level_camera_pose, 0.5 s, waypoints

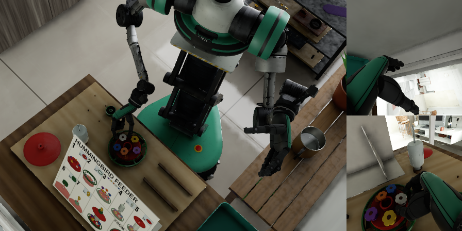R -53 1558 665, 8 66 -74, -99 -1 -12, 22, tips 15 22 124, 15 72 125, 7 44 69, -10 41 61, -22 40 55. L 313 955 378, -87 -10 -48, -43 -31 85, 96, tips 15 12 123, 21 -106 124, 4 -106 125, -13 -107 122, -28 -104 102. Base. Camera 1628, 9 89 44, 100 -10 0
R487890416508566426401499488022t500500500i500500500m500500500r500500500l500500500 L578739345413490452457469585096t500500500i500500500m500500500r500500500l500500500 B500500500

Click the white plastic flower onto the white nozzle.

R490886417517566427402504482022m499499505r500500504l500500503
